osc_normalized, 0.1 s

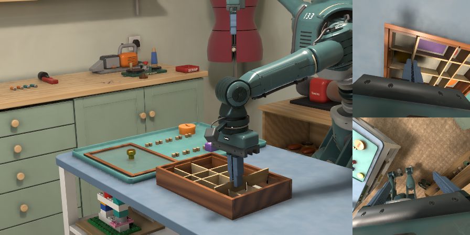R 356 -217 322, 0 0 -100, 0 -100 0, 110. L 375 667 54, -3 -3 -100, 65 -76 0, 3. Base. Camera 412 1850 495, 8 -97 -24, -100 -7 -3

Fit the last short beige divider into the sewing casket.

[0.000, 0.000, 0.000, 0.000, 0.000, 0.000, -1.00, 0.003, 0.002, -0.011, 0.000, 0.000, 0.000, 1.00, 0.000, 0.000, 0.000]
